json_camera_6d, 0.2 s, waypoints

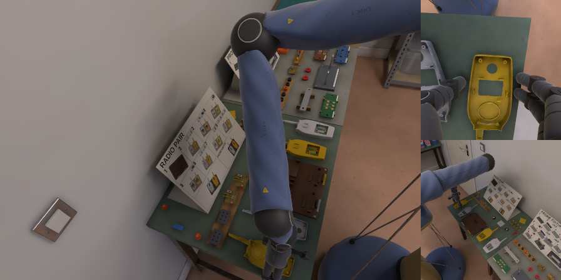R 222 399 876, 15 62 77, -43 74 -52, 88, tips 0 -57 177, 15 54 178, -15 54 178. Base. Camera 979, -15 -61 -78
{"arm": {"position": [0.222, 0.399, 0.876], "rotation": [0.890, 0.255, -0.377, -0.431, 0.741, -0.515], "gripper": 0.088, "thumb": [0.000, -0.057, 0.177], "index": [0.015, 0.054, 0.178], "middle": [-0.015, 0.054, 0.178]}, "base": [0.000, 0.000, 0.000]}

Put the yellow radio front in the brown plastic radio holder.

{"arm": {"position": [0.222, 0.399, 0.877], "rotation": [0.886, 0.260, -0.385, -0.438, 0.744, -0.505], "gripper": 0.077, "thumb": [0.000, -0.051, 0.177], "index": [0.015, 0.048, 0.178], "middle": [-0.015, 0.048, 0.178]}, "base": [0.000, 0.000, 0.000]}
